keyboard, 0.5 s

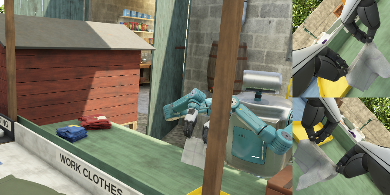R 259 494 1475, 0 100 -7, -50 -6 -86, 0, tips 15 45 123, 18 58 126, 3 52 123. L 337 496 1397, -7 100 0, 86 6 50, 0, tips 16 -44 122, 25 -54 126, 5 -51 124. Base. Camera 718, 1 20 98, 100 -6 0

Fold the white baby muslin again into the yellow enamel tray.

B 45 55 -1.0
